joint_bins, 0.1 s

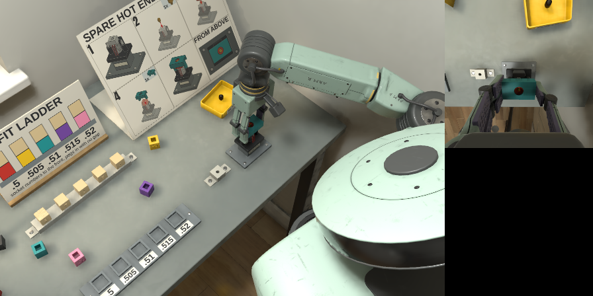R joints 79 104 -72 118 -69 98 -149, 608 -117 902, 1 0 -100, 19 -98 0, 56. Torso joints 563. Base. Camera 8 360 1919, 47 -31 -82, -55 -83 0

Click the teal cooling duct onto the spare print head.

128 128 128 128 128 128 128 166 128 128 128 128
